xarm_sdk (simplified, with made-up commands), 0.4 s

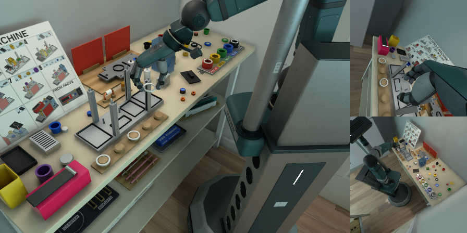R 12 490 1023, -1 3 -100, -6 100 3, 34, tips 15 22 124, 24 70 125, 6 72 125. Base. Camera -626 500 1471, 74 -11 -66, -9 -99 7
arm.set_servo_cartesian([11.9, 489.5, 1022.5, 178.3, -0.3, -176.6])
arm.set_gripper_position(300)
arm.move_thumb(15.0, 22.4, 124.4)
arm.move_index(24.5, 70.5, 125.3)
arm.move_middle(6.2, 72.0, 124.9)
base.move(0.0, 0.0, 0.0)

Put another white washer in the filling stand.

arm.set_servo_cartesian([96.1, 419.4, 1016.2, 179.9, 0.0, -186.9])
arm.set_gripper_position(169)
arm.move_thumb(16.4, 35.1, 121.3)
arm.move_index(23.6, 64.4, 124.2)
arm.move_middle(6.2, 65.4, 123.0)
